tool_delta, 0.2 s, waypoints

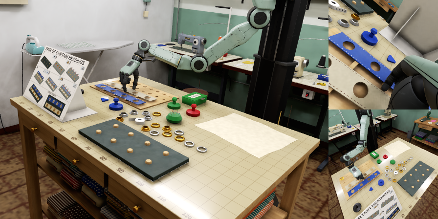R -166 559 1686, 0 100 0, -67 0 -74, 31, tips 19 22 149, 20 90 150, 8 52 90, -14 49 80. Base. Camera 595, 3 37 93, 100 -7 0

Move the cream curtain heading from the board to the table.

R500500502500500500497t500503500i500498500m500500500r501499500 B500500500
